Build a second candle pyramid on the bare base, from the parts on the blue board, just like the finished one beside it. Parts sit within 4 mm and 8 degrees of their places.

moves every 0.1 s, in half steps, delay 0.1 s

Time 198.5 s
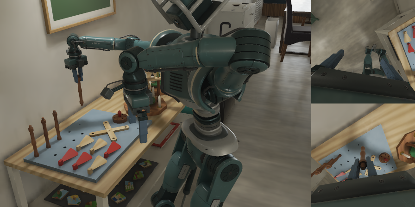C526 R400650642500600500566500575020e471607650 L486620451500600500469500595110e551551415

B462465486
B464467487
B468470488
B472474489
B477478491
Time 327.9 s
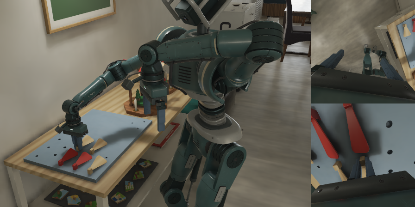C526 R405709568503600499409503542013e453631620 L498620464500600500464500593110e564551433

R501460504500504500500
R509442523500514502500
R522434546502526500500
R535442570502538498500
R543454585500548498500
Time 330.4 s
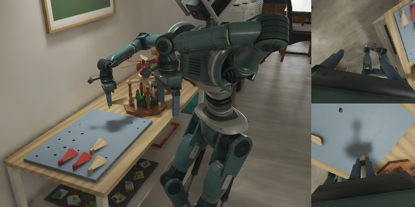C526 R437682633502600498469503595013e486611687 L510620488500600499464501593110e576551456

hold
hold
hold
hold
hold
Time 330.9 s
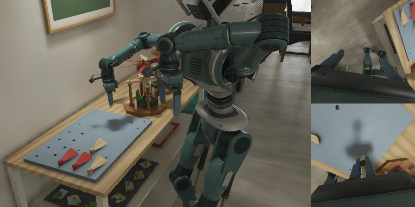C526 R438682635502600498469502595013e487611689 L511620489500600500464500593110e577551458

hold
R500470502500502500500
R503436508500504500500
R511406521500512500500
R518392534500520498500
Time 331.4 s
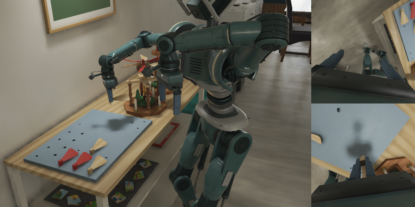C526 R438676636502600498471503596013e488608690 L511620489500600500464500593110e577551458

R524388549502528498500
R530392559502532498500
R533396566500536498500
R535400570500540498500
R538408576502544498500
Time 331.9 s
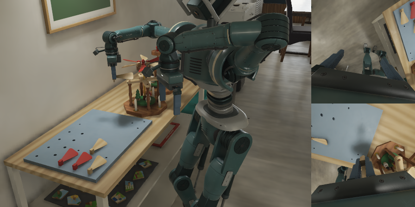C526 R445647649502600498496503600013e501596699 L511620489500600500464500593110e577551458

R540414580502546498500
R543424587500550498500e577466516
R548434595500556498500e584470513
R551446602500560498500e586470507
R554458606500560498500e589456499
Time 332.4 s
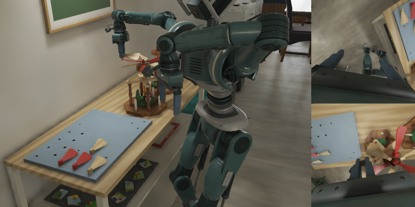C526 R456625671502600496540503592013e521586704 L511620489500600500464500593110e577551458

R554472608502562498500e588456493
R554482610502564498500
R555492612500564498500
R557498614500564498500
R557500614500564498500
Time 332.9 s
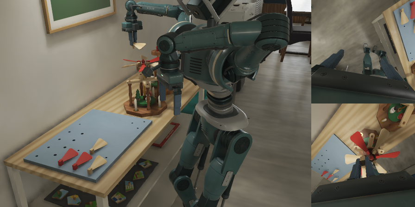C526 R470618700501600495584502555013e543577703 L511620489500600500464500593110e577551458

R557500612500564498500
R557502612500564498500e525498493
R555504612500566500500e516502496
R555506614500566500500e504502499
R555510614500564498500e490504503
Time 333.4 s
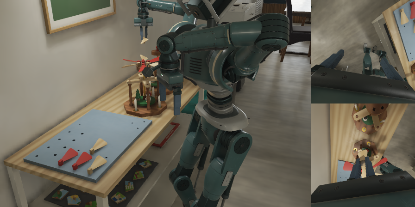C526 R485619730498600493600502498013e552575700 L511620489500600500464500593110e577551458

R552524608500562498500
R547542599500556500500
R533566570502540500500
R517582540502522500500
R504578516502508500500
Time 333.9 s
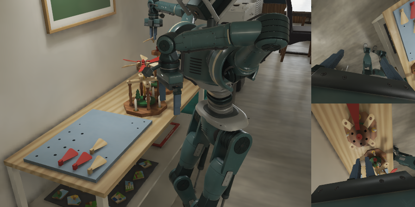C526 R498628756495600493586501449013e548579702 L511620489500600500464500593110e577551458

R499558504
R498532498
hold
hold
hold
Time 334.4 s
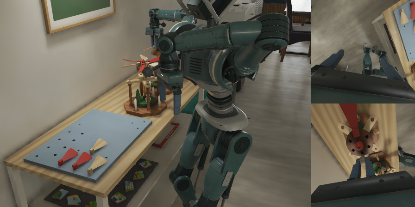C526 R498640758495600494584501446013e548583703 L511620489500600500464500593110e577551458

R500500500
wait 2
R500500502
R503502506
R505504507
R505506509
R505506509
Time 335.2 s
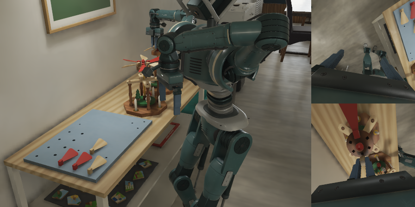C526 R499641759495600494584501446013e548583703 L511620489500600500464500593110e577551458

R503506506
R500506502
R498506500
R498504498
R498504498
